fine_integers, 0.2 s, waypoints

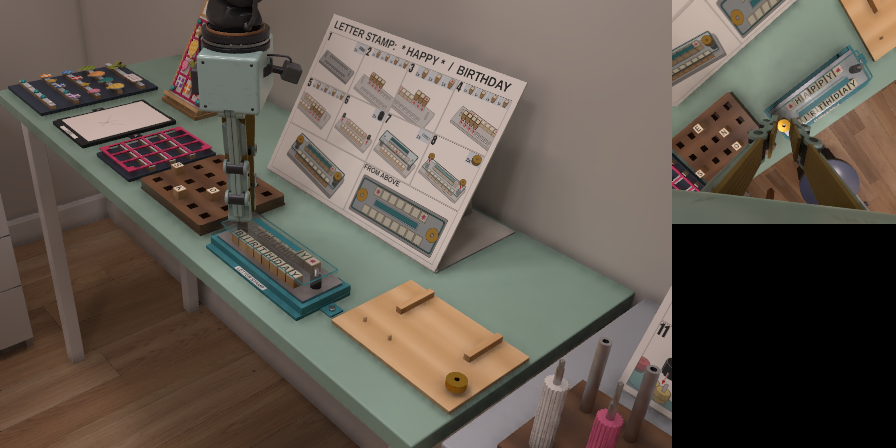R 798 -143 76, 0 0 -100, -72 -70 0, 23. Camera 269 -940 615, 57 64 -52, 76 -65 4
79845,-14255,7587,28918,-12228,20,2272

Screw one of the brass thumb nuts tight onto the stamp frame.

79770,-14224,7587,19992,-24196,10,1404
